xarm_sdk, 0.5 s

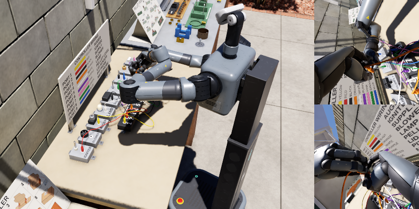R 547 25 225, -60 80 4, 79 57 23, 0, tips 16 34 107, 25 55 109, 6 45 63, -14 43 57. L 541 10 250, 50 38 -78, -59 80 0, 25, tips 17 -26 124, 25 -68 124, 6 -67 125, -13 -40 66. Base. Camera -343 1288 1361, 38 -64 -66, -85 -53 3
right.set_servo_cartesian([547.1, 25.2, 224.7, 80.0, -76.6, -133.5])
right.set_gripper_position(0)
right.move_thumb(16.3, 33.7, 106.9)
right.move_index(24.7, 55.3, 108.8)
right.move_middle(5.6, 45.0, 63.4)
right.move_ring(-13.5, 42.6, 56.7)
left.set_servo_cartesian([540.7, 9.6, 250.3, 179.7, 38.9, -143.8])
left.set_gripper_position(219)
left.move_thumb(16.5, -26.2, 123.6)
left.move_index(25.4, -67.6, 124.3)
left.move_middle(5.6, -67.3, 124.6)
left.move_ring(-13.1, -40.2, 66.5)
base.move(0.0, 0.0, 0.0)

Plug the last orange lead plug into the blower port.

right.set_servo_cartesian([546.8, 25.3, 224.5, 79.9, -76.6, -133.4])
right.move_thumb(19.3, 43.6, 102.0)
right.move_index(23.7, 45.7, 103.5)
right.move_middle(5.6, 45.2, 64.0)
right.move_ring(-13.5, 42.7, 57.0)
left.set_servo_cartesian([539.6, 8.4, 241.2, 179.7, 38.8, -143.9])
left.set_gripper_position(199)
left.move_thumb(16.5, -28.8, 123.6)
left.move_index(25.4, -65.7, 124.3)
left.move_middle(5.6, -64.8, 124.6)
left.move_ring(-13.2, -40.2, 66.6)
